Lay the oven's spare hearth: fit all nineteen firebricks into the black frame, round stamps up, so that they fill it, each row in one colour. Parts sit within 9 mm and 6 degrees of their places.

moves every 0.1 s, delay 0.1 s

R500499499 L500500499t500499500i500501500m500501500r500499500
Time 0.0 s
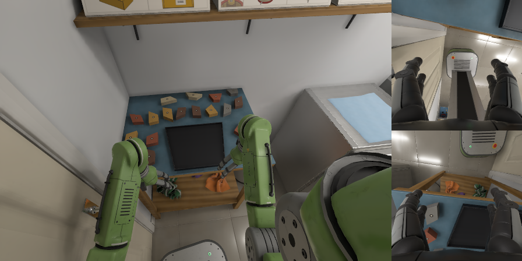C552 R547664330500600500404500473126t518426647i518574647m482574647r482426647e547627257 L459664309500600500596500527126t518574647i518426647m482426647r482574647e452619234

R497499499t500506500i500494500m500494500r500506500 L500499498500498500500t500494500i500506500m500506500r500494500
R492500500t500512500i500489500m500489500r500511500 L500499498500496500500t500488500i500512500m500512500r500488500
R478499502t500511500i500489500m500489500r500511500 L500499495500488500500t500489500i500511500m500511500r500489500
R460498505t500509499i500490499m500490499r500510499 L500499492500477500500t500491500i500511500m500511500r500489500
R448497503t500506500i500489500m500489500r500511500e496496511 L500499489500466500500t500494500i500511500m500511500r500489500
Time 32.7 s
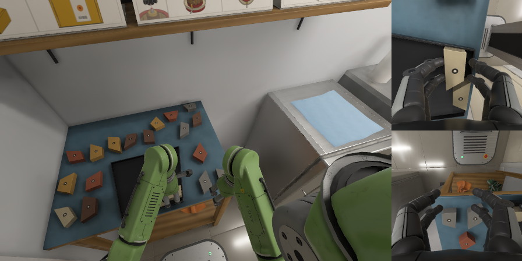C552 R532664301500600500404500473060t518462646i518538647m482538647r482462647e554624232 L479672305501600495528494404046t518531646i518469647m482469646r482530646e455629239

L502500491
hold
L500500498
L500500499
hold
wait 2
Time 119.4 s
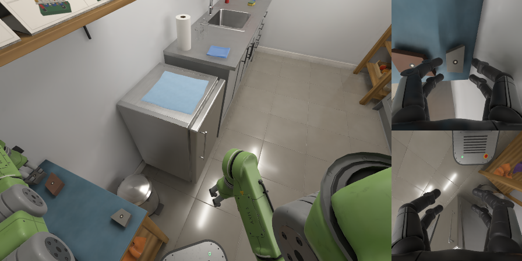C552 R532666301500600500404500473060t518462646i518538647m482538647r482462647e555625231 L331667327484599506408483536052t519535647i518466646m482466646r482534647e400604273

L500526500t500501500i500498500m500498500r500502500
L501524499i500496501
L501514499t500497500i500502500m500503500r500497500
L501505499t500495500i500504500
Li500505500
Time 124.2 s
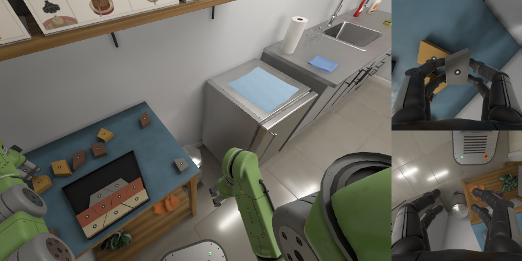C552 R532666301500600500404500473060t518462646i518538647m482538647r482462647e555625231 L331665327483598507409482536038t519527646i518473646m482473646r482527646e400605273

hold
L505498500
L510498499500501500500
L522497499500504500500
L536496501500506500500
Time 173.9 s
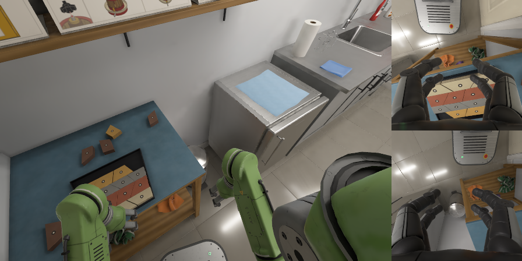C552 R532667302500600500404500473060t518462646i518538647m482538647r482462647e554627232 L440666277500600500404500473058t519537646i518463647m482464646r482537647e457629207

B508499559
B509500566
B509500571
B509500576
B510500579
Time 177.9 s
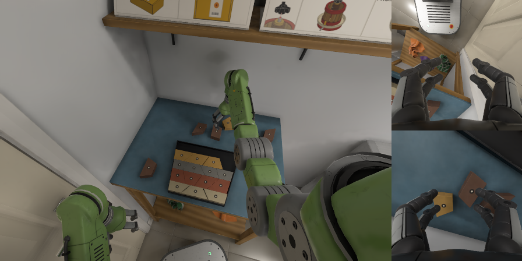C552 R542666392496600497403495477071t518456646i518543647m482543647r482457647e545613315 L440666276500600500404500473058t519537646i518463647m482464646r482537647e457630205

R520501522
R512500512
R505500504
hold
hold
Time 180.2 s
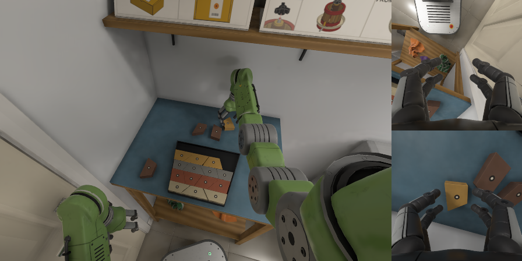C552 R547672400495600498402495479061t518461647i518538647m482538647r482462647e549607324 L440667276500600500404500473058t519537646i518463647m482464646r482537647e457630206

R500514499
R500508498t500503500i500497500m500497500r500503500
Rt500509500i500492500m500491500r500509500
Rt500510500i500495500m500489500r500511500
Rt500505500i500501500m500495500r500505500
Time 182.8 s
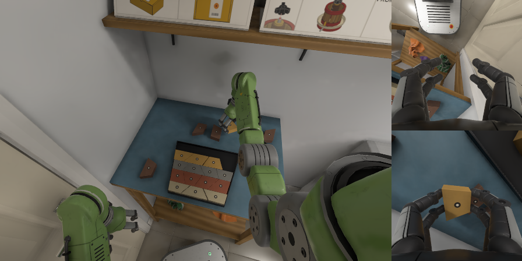C552 R546665382495600498415495447046t518470646i518531646m482532646r482470646e548614310 L440667276500600500404500473058t519537646i518463647m482464646r482537647e457630205

R493500436499464500500
R493502438498465499500
R494504443498467499500
R495504454498473500500
R497503467498481500500r500528491
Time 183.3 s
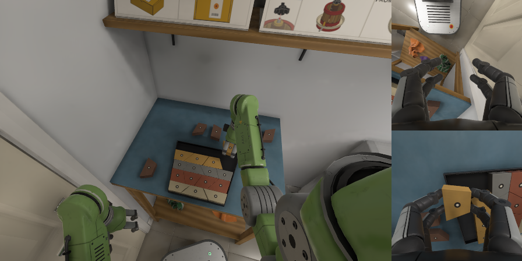C552 R542667350498600496465496406046t518470646i518531646m482532646r482470646e546620277 L440667276500600500404500473058t519537646i518463647m482464646r482537647e457630206

R499502481499489500500
R499501492499495500500
hold
hold
hold
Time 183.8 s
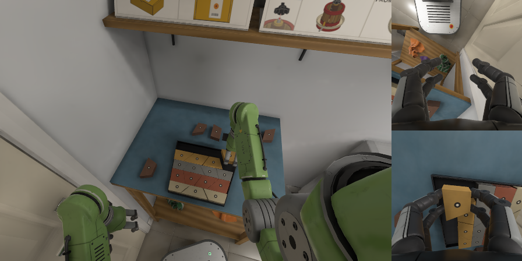C552 R542667344499600495475495403046t518470646i518531646m482532646r482470646e546620272 L440667276500600500404500473058t519537646i518463647m482464646r482537647e457630206

hold
R500503498
R501508498
R500516498
R500523499t500515496i500478494m500477494r500522494
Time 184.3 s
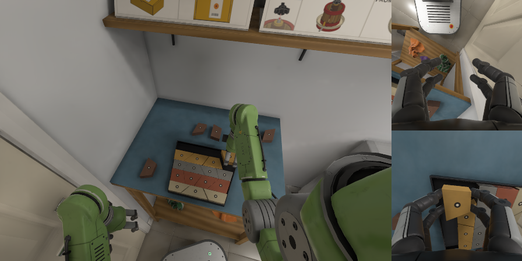C552 R542670344499600495475494403046t518470646i518531646m482532646r482470646e546621272 L440667276500600500404500473058t519537646i518463647m482464646r482537647e457630206

R500520499t500505499i500492499m500492499r500508499e500516498
R500512499t500499500i500501500m500501500r500499500e500511498
R500504499t500499500i500501500m500501500r500499500
Rt500499500i500501500m500501500r500499500
R500499499499500500500t500498500i500501500m500501500r500498500
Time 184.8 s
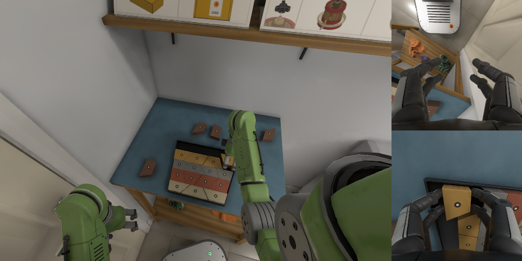C552 R542676344499600495475494403050t518467646i518534646m482534647r482468647e546625271 L440665276500600500404500473058t519537646i518463647m482464646r482537647e457629206

R500498499497500501500t500496500i500503500m500503500r500497500
R501495500492500502500r500497500
R501492501488500503500t500498500i500502500m500502500
R500493498490500503500r500498500
R498496494494500502500
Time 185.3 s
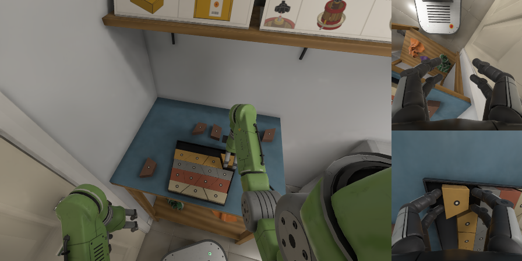C552 R542674344495598481475480405057t518464646i518536646m482537647r482464647e546620279 L440666276500600500404500473058t519537646i518463647m482464646r482537647e457629206

R497498488
R496499484
R496499483
R497499486
R498500492
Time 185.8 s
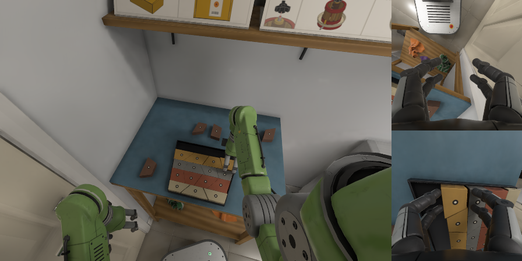C552 R540673338494598479476478405057t518463646i518536646m482537647r482463647e546619275 L440666276500600500404500473058t519537646i518463647m482464646r482537647e457629206

hold
hold
hold
Rt500502500r500502500
Rr500503500
R500499498
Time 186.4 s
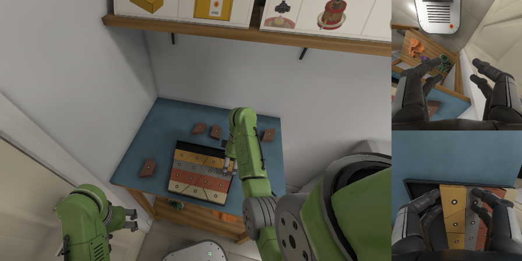C552 R540674337494598479476478406058t518462647i518536646m482537647r482462647e546619273 L440666276500600500404500473058t519537646i518463647m482464646r482537647e457629206

R500495500t500503500
R501490501501500500500
R500483501506500498500r500504499
R499478501511501497500r500501500
R495483506513507496500t500499500r500499500
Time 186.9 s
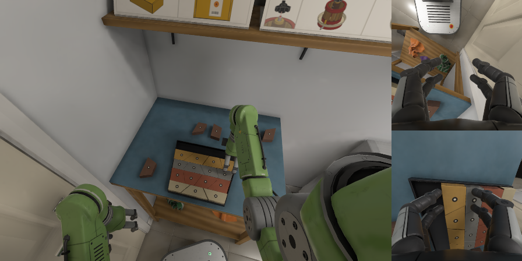C552 R540670337495598482475482405056t518464647i518536646m482537647r482464647e546618272 L440666276500600500404500473058t519537646i518463647m482464646r482537647e457629206

R490491515512516496500
R483496530507528496500
R477497543503538498500t500499500
R473498552501544500500
R471498555501548500500
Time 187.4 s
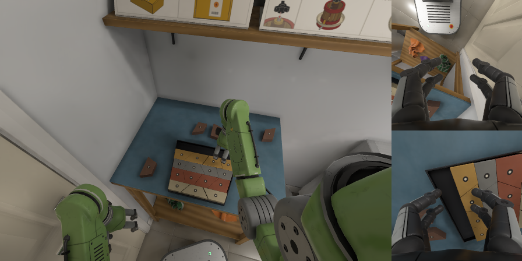C552 R533665351500600499440500420057t518463647i518536646m482537647r482464646e544623278 L440665277500600500404500473058t519537646i518463647m482464646r482537647e457629207

R470498555501549500500
R470499554501549501500
R471500552502548501500
R472500550502546500500
R477501542502539500500
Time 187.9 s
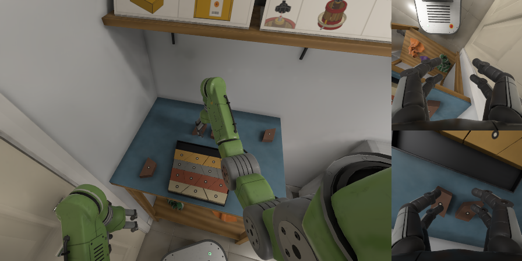C552 R518665379500600498400500497057t518463647i518536646m482537647r482464646e535620307 L440665276500600500404500473058t519537646i518463647m482464646r482537647e457629206

R482501532502530501500
R490501518502518501500
R497499507502508501500
R500499501
R501499499
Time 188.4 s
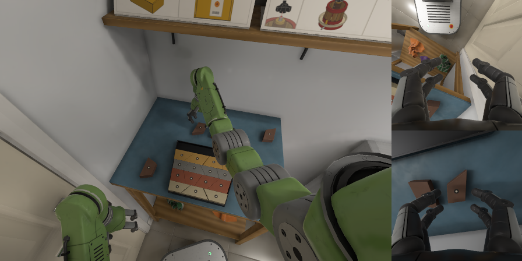C552 R510665394500600499409500542057t518463647i518536646m482537647r482464646e530612320 L440666276500600500404500473058t519537646i518463647m482464646r482537647e458629205

hold
hold
hold
hold
R501504499
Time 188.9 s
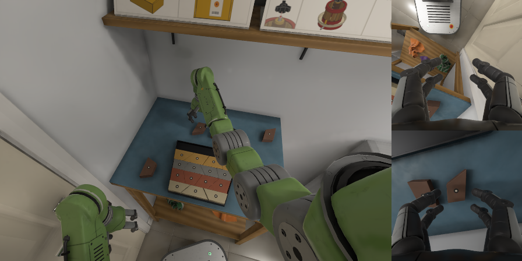C552 R510665394500600500409500542057t518463647i518536646m482537647r482464646e530612320 L440666276501600500404500473058t519537646i518463647m482464646r482537647e458629206

R501509499500501500500
R501518499
R501524499t500503500i500497500m500497500r500503500
R501522499t500508500i500492500m500492500r500508500
R501513499t500503500i500496500m500496500r500504500
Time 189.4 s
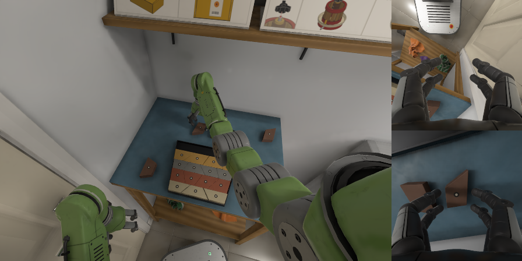C552 R510673395500600500410500543056t518464647i518536646m482536647r482464647e530613320 L440665276500600500404500473058t519537646i518463647m482464646r482537647e458629206

R501505499t500512497i500482496m500482496r500518496
R500501498t500504500i500497500m500497500r500504500
Rt500503500i500497500m500496500r500504500
Rt500514497i500480495m500480495r500521495
Rt500525491i500464486m500464486r500536486
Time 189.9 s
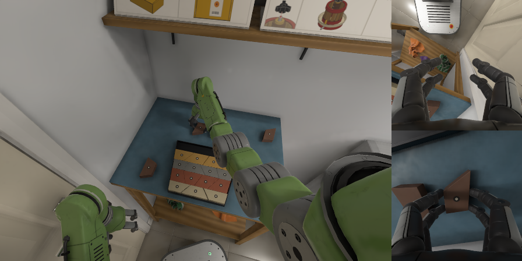C552 R510677394500600500410500543045t518470647i518530646m482530647r482470647e530614320 L440665276500600500404500473058t519537646i518463647m482464646r482537647e457629206

Rt500528489i500460482m500460482r500540482
Rt500525490i500463484m500463484r500537484
Rt500523492i500466487m500466486r500534486
R500498499t500522493i500468488m500468488r500532488
R500495499t500521493i500469488
R500489499m500469488r500531488
R500479499i500469489
R500472499t500520493
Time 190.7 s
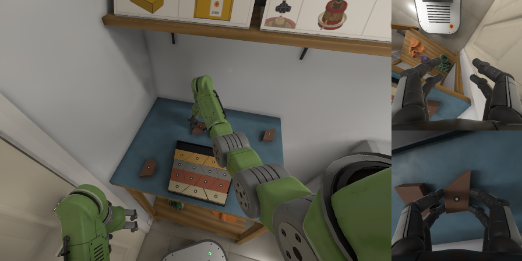C552 R510674394500600500410500543042t518471646i518529646m482529646r482471646e530614319 L440665276500600500404500473058t519537646i518463647m482464646r482537647e458629205

R499475497500498500500
R498483495500494500500
R493491490499483500500
R488495484499472500500
R483497478500462499500
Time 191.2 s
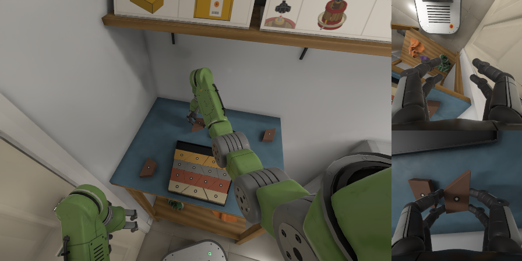C552 R508665392499600500404500527042t518471646i518529646m482529646r482471646e529613319 L440665276500600500404500473058t519537646i518463647m482464646r482537647e457629206

R479497473500456499500
R478498471500452500500
R478499471500451500500
R478501471499451500500
R478502473499452500500
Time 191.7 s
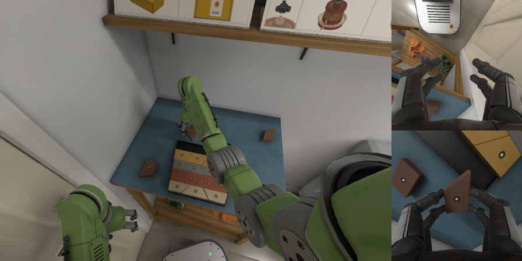C552 R497665378500600501416500446042t518471646i518529646m482529646r482471646e526618309 L440665276501600500404500473058t519537646i518463647m482464646r482537647e458629206

R480503474499455500500
R483503477500460500500
R488502483500471500500
R492501489499482500500
R497500495499492500500
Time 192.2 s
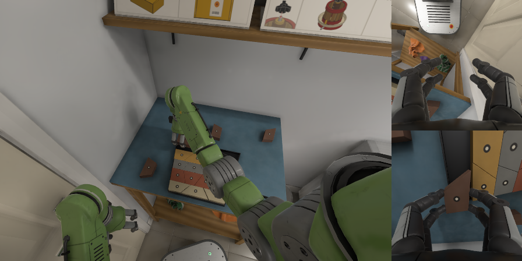C552 R488666367500600500471500404042t518471646i518529646m482529646r482471646e523620300 L440666276501600500404501473058t519537646i518463647m482464646r482537647e458629206

hold
R501499499500500500500
hold
R500498499
R500498499
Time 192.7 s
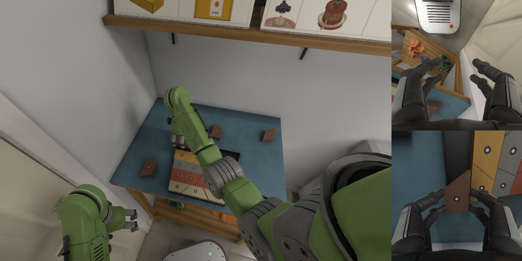C552 R487667366500600500475500403042t518471646i518529646m482529646r482471646e523620300 L440666276501600500404500473058t519537646i518463647m482464646r482537647e458629206

hold
R501501499
R501503499500499500500
R501507500497499501500
R501510501494499502500
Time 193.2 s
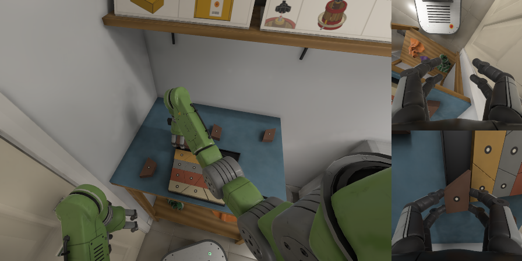C552 R487668366500600499476499403042t518471646i518529646m482529646r482471646e523620300 L440666276501600500404500473058t519537646i518463647m482464646r482537647e458629206

R501508503490500503500
R502504504487500503500
R502500502489500503500
R501499499492500502500
R500500497496500501500
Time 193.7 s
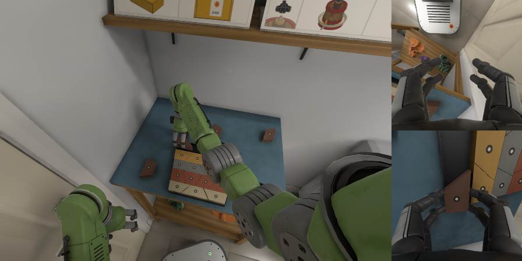C552 R487671367495598480476480405042t518471646i518529646m482529646r482471646e522615308 L440666276501600500404500473058t519537646i518463647m482464646r482537647e458629205

R500501497
R500504497
R499506497t500516495i500476492m500476492r500524492
R498505498t500505499i500492498m500492498r500508498
Rt500499500i500501500m500501500r500499500
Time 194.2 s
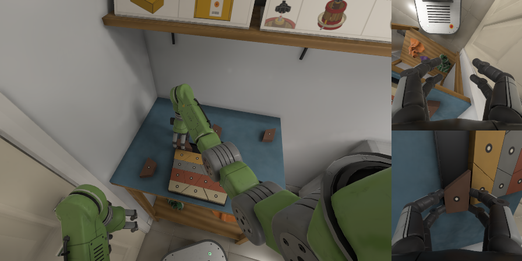C552 R487674366495597478477477405043t518471646i518529646m482530646r482471646e522615310 L440666276501600500404500473058t519537646i518463647m482464646r482537647e458629206

R499500499t500499500i500501500m500501500r500499500
Rt500498500i500501500m500501500r500498500
Rt500498500i500501500m500501500r500497500
Rt500495500i500504500m500504500r500494501
Rr500493501
